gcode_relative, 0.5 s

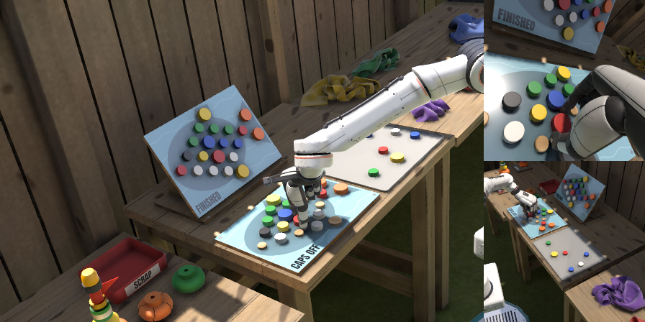R 493 497 854, 1 0 -100, 91 -41 1, 21, tips 21 38 177, 22 97 178, 9 62 95, -14 59 85, -31 57 77. Base. Camera -575 1289 1764, 75 -46 -47, -58 -80 -16

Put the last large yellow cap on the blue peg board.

G91 G1 X1.6 Y-14.7 Z21.2 A-0.1 B0.0 C0.5 S28.2
M100 (thumb) -0.2 -4.6 0.0
M100 (index) 0.0 2.8 -0.1
M100 (middle) 0.1 -0.1 2.7
M100 (ring) 0.1 -1.0 2.0
M100 (little) 0.7 -0.1 2.2
